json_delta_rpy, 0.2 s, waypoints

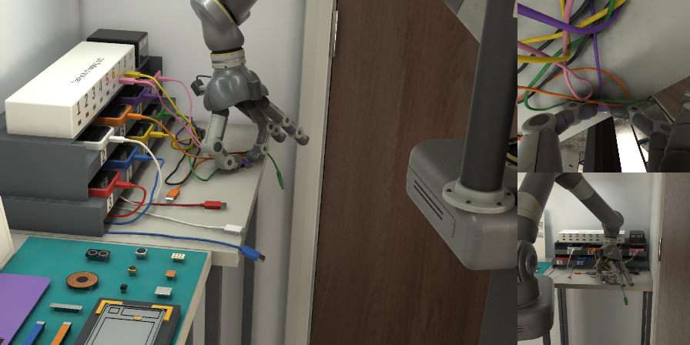R 395 385 856, -14 -16 -98, 57 -82 5, 18, tips 0 -22 158, 30 125 157, 0 20 160, -30 125 157. Base. Camera -944 607 1415, 90 -17 -39, -17 -99 4

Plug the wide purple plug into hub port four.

{"arm": {"position": {"x": 8.9, "y": 8.4, "z": 0.8}, "rotation": {"roll": 0.0, "pitch": 0.0, "yaw": 4.5}, "thumb": {"thumb_x": 0.0, "thumb_y": 0.0, "thumb_z": 0.1}, "index": {"index_x": 0.0, "index_y": 0.2, "index_z": -0.2}, "middle": {"middle_x": 0.0, "middle_y": 0.1, "middle_z": -0.1}}, "base": {"forward": 0.0, "left": 0.1, "turn_left": 0.0}}
